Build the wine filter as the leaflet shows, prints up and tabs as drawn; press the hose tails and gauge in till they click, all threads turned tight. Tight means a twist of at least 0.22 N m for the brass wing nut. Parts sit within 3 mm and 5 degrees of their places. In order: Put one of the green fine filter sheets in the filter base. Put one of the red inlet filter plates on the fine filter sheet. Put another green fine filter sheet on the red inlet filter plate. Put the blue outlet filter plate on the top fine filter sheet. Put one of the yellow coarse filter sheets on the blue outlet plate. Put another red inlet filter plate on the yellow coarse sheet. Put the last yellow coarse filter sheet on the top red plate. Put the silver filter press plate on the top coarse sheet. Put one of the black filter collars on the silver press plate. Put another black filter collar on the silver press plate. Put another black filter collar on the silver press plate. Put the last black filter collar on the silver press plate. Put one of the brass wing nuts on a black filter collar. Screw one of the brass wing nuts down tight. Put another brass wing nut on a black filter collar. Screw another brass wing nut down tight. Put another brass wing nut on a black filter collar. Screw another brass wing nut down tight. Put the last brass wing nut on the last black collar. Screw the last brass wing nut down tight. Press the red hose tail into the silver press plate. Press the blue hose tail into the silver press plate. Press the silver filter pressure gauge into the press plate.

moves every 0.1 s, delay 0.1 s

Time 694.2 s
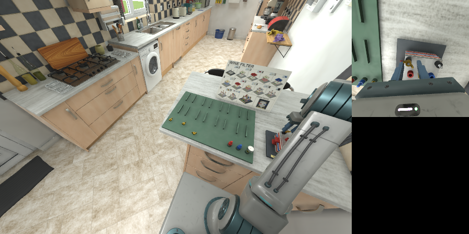C549 R660639348500600500598500481035e594548301

R514500510501492500500
R517499503501492500500
R518500499500492500500
R515500493500492500500
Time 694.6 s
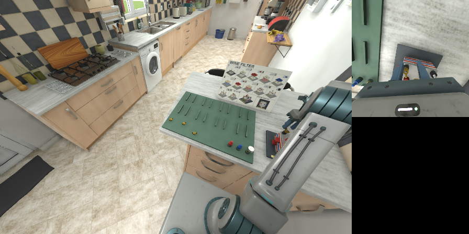C549 R665639351500600500600500493035e599552302

R510501488500492500500
R505500484500492500500
R502500483500492500500
R499500483500492500500
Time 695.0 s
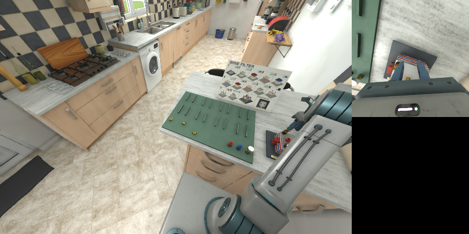C549 R668639347500600500600500504035e600551299

R495500484500492500500
R490499490500492500500
R485500495500492500500
R483500501500492500500
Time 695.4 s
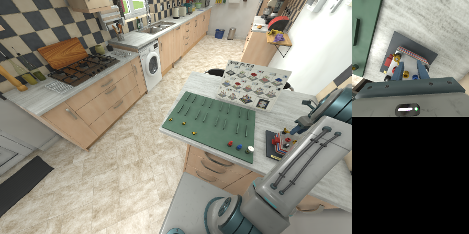C549 R666639341500600500599500515034e598547296

R481500505500492500500
R485499512500492500500
R490500517500491500500
R494500520499491501500
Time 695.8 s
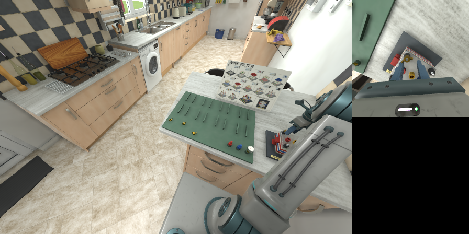C549 R660639344501600500597499526035e596546296

R495500521500492501500
R500500518500492500500
R506501514500492500500
R512501512500492500500
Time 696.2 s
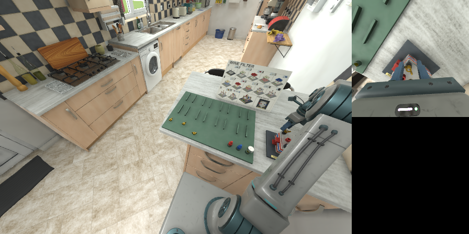C549 R659639351500600500593500537035e597549300

R516501508501493500500
R516500501501493500500
R515500493500492500500
R512500489500492500500
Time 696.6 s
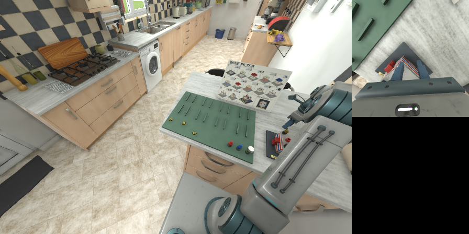C549 R665640354499600500588501547035e602553300

R510500486500492499500
R508500484500492499500
R504500483500492500500
R496500486500492500500
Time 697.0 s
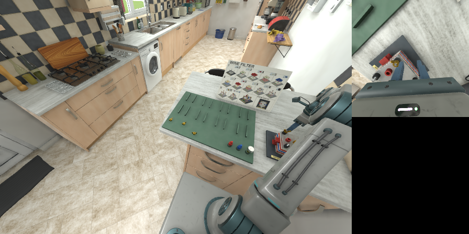C549 R668640348500600500583500556035e603552296

R489500489500491500500
R485499492500491500500
R483499496500492500500
R483499503500492500500
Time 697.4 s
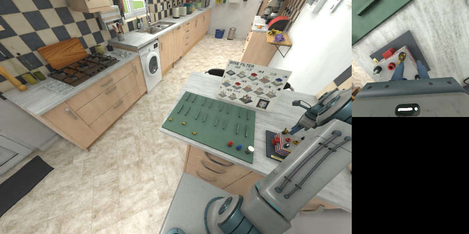C549 R664640344500600500575500566035e600547293

R483500510500492500503e491496505
R488501507
R491502502500498501500
R497503498
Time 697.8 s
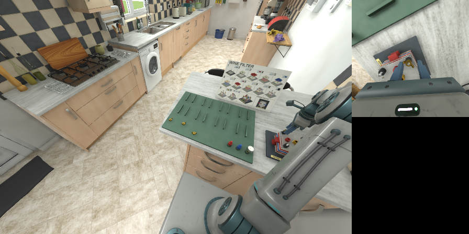C549 R659640346500600500570499572037e598546294

R500504499
hold
R500501499
hold
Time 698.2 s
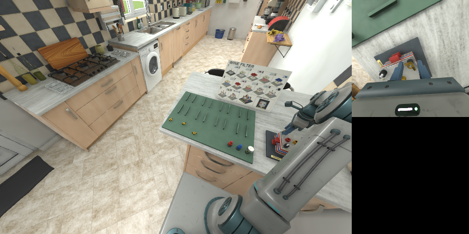C549 R658641346500600500569500572037e598546294

hold
hold
R500500500500500500469
hold
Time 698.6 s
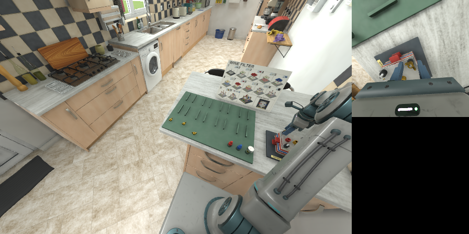C549 R658641346500600500569500572027e598546294

hold
hold
hold
hold
R500499500500520500500
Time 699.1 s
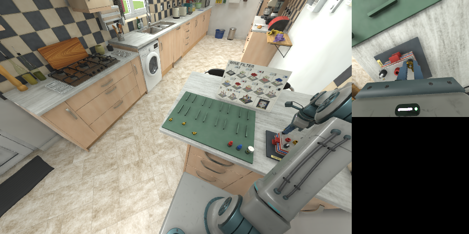C549 R658641346500600500569500572015e598546294

R500499500499539500500
R500499500499550500500
R500499500500550500500
R500499500500551499500
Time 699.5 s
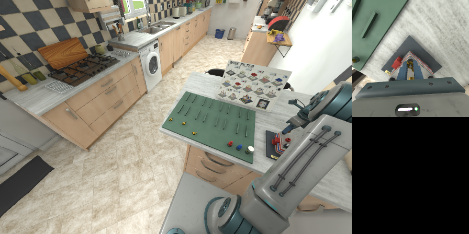C549 R658641346500600500598500520015e595546298

R500499499500551499500
R500499499499551500500
R500499499500550500500
R500499500500550500500
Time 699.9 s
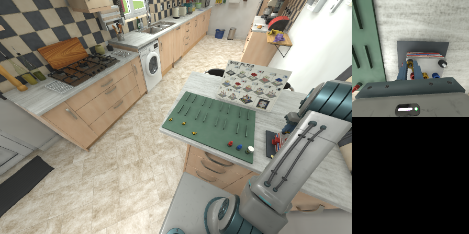C549 R658641346500600500588500452015e591547301

R499499500500549500500
R499498500500541500500e490504512
R499498500500530500500
R499498500500519500500
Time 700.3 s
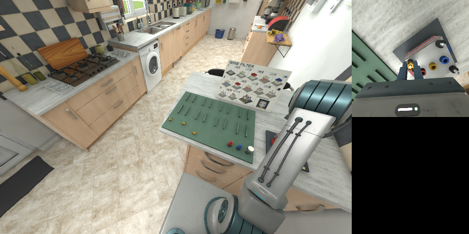C549 R658641346500600500549500413015e588548306

R499498500500513500500
R499498500500509500500
R499498500500507500500
hold
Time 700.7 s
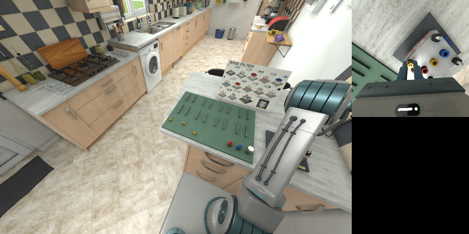C549 R658642346500600500536500407015e587549307

hold
hold
R499498500500516500500
R499498500500531500500
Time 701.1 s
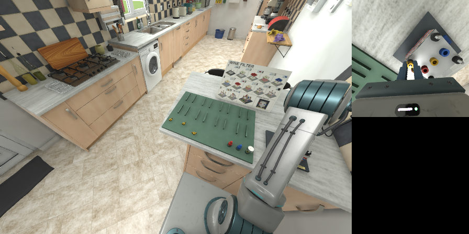C549 R658642346500600500530500404015e587549307

R499498500500539500500
R499498500500539500500
R499498500500534500500
R499498500500527500500
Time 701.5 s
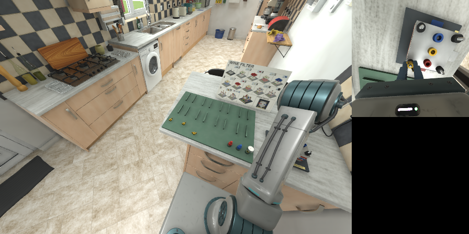C549 R658642346500600500479500402015e585551310

R500498500500519500500
R500498500500514500500
R500498500500510500500
R500498500500508500500
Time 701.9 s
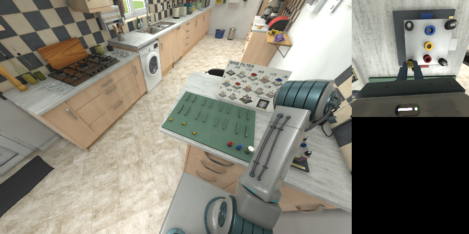C549 R658642346500600500460499408015e584552312

hold
hold
hold
R500498500501517500500
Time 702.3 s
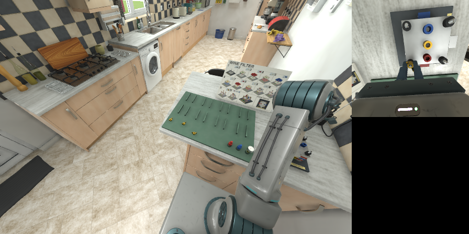C549 R658642346500600500457499409015e584552312

R500498500501532500500
R500498500500535499500
R500498500500528499500
R500498500500520500500
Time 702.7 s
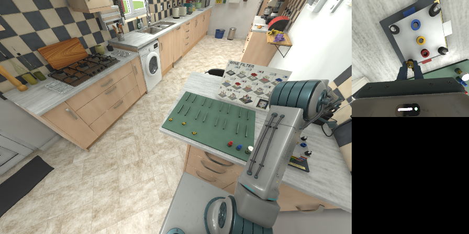C549 R658642346500600500426500433015e582553314

R500498500500515500500
R500498500500511500500
R500498500500508500500
hold
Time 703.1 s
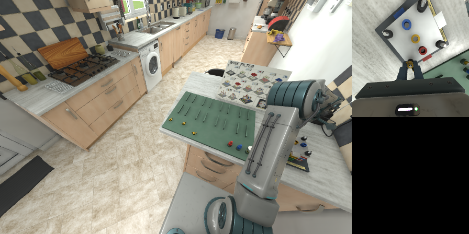C549 R658642346500600500417499444015e582554315

hold
R500498500500502500515
hold
hold
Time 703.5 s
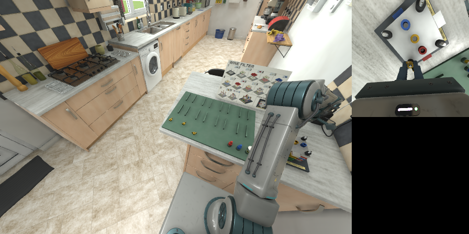C549 R659641346500600500416500445030e582554315

R499500500
hold
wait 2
R500489500
R499479500e494494497
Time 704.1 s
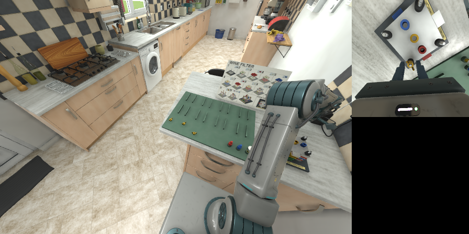C549 R658641346500600500416499446030e581554315

R494472500500499499500
R486476501500497500500
R472483503500494500500
R459491503500492500500
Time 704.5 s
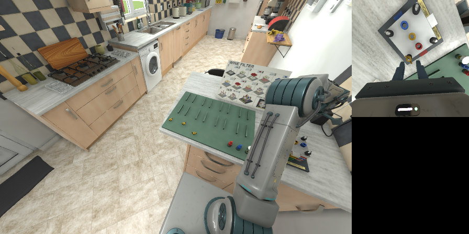C549 R655631346500600500417500444030e576548312

R448500504500490500500
R444505505500489500500
R444509505500489500500
R444509504500489500500
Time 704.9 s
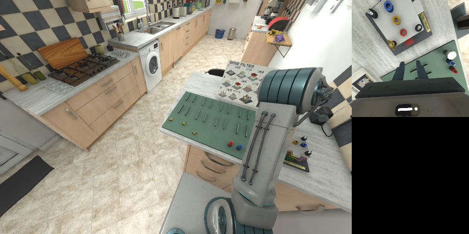C549 R634632348500600500426501433030e561540307

R444509504500489501500
R445509504500490501500
R445509505499490500500e472490488
R444510505499489500500e473492488
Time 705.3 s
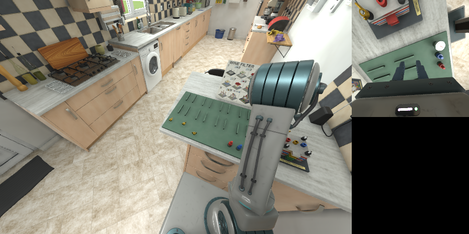C549 R612635349500600500437500423030e550534301

R443510505500489500500e476492487
R444509504500489501500e479493486
R445509504500489501500
R444509505500489500500
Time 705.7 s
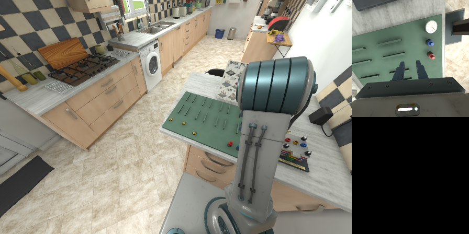C549 R589639351500600500450500414030e541531296

R444510505500489500500
R444509505500489500500
R445509505500490500500
R444509504500490501500
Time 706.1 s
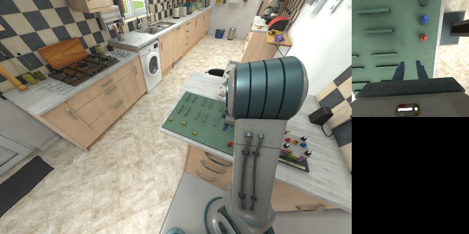C549 R567643353501600500463500407030e533530292

R444510504500489501500
R445510505500489500500
R447509505500489500500
R450508504500490500500
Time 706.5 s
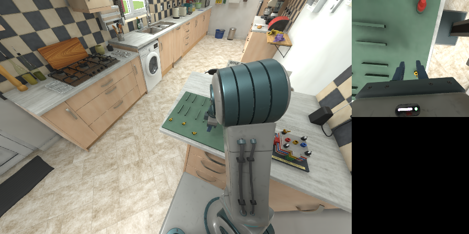C549 R545647355501600500477500403030e526532290

R460507503500492501500
R472505502500495500500
R485502501
R495500500500499500500
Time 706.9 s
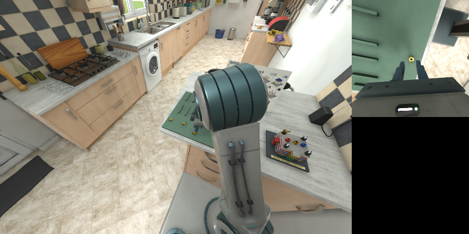C549 R530650356501600500487500401030e521533290

R500500500
hold
hold
R501509499500499500500
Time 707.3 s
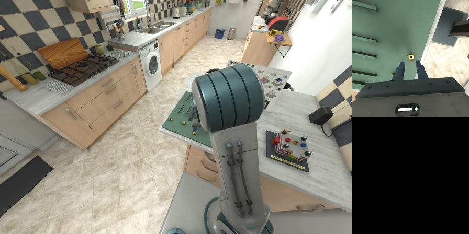C549 R529650356500600500488500401030e521533291

R503519498
R503526497500499500500
R503526498
R501522499e495510513
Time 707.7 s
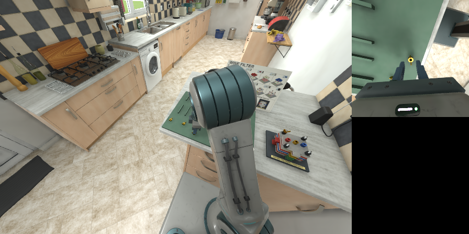C549 R530657355501600500489500401030e520536295

R501516500e495508510
R500509500
hold
hold
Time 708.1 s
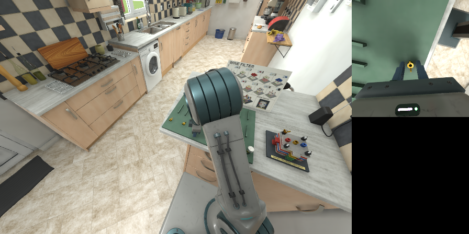C549 R530663355500600500489500401030e519539298

R500499500500500500476
hold
hold
hold
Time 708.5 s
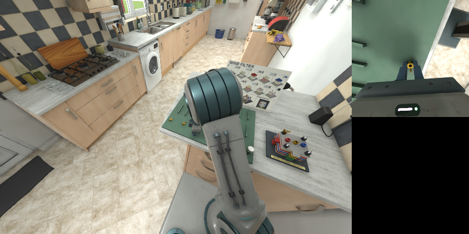C549 R530663355500600500489500401016e519538298

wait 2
R500490499
R502480499500499501500
R510474498500496501500
R522476495500492500500
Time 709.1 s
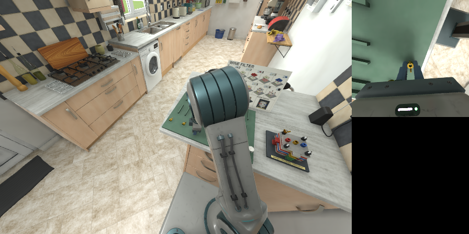C549 R532657355500600500491500400016e521535295

R537480492500489500500
R548484489500486500500
R555488489500485500500
R556491488499484499500
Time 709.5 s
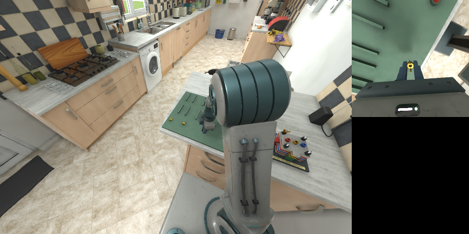C549 R549650351500600501509501400016e532530290

R556491488499484499500
R556491489500484500500
R556491489500484500500
R556491490500484500500
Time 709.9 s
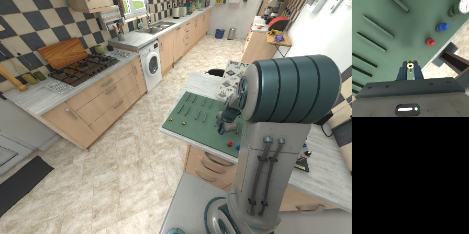C549 R572646347500600500531500405016e543528289

R555491490500484499500
R556491491500484499500e520502503
R557491492500484500500
R557491493499484500500
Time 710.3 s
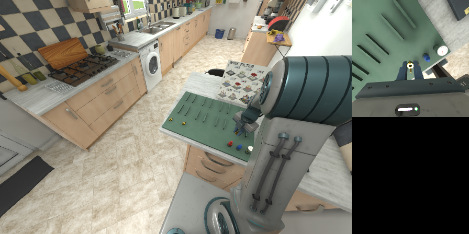C549 R594642343500600500552500414016e552528290

R557491493500484500500
R556491494500484499500
R556492494500484500500
R556492496500484500500
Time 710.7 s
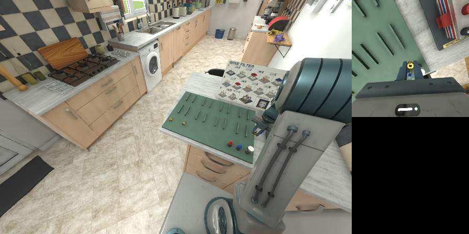C549 R617639341500600500569500428016e563530293

R557492496500484500500
R557491497500484499500
R557491498500484499500
R557492499501485500500
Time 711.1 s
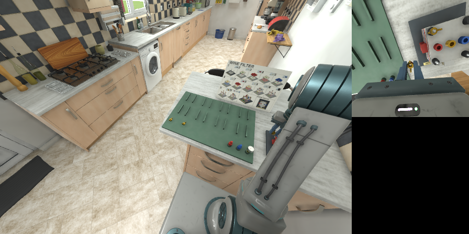C549 R640635340500600500584500445016e576536296

R557492499501485500500
R557492498500484500500e535522508
R557492499500484499500e536524507
R555493499500485499500e537526505
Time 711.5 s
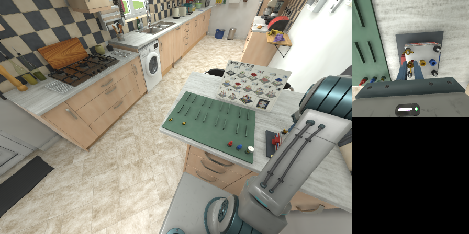C549 R663632339500600500594500465016e590544299

R549495498501487500500e535525502
R539498499501489500500e530524501
R524504500500492499500
R511509500500496499500
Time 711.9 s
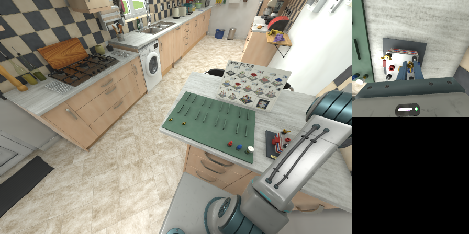C549 R679631339500600500598500480016e602554300

R503508500
hold
hold
hold
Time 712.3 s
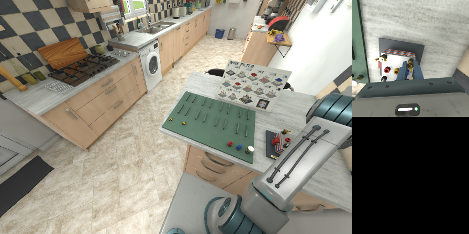C549 R680633339500600501598500481016e603555300

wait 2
R500500499
R500501498
R500503496
R500504495
R500504495
